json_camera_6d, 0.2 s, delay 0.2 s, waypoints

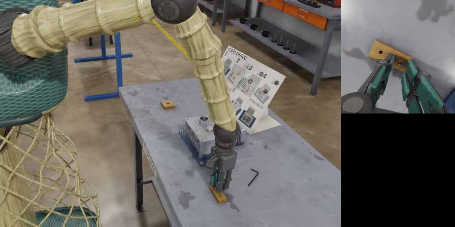R 176 251 1247, -3 86 52, -48 -46 75, 26. Base. Camera 1757, 3 -86 -52
{"arm": {"position": [0.176, 0.251, 1.247], "rotation": [-0.877, 0.227, -0.422, -0.479, -0.463, 0.746], "gripper": 0.026}, "base": [0.000, 0.000, 0.000]}

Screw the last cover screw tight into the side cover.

{"arm": {"position": [0.176, 0.251, 1.247], "rotation": [-0.878, 0.227, -0.422, -0.479, -0.463, 0.746], "gripper": 0.000}, "base": [0.001, 0.000, 0.000]}
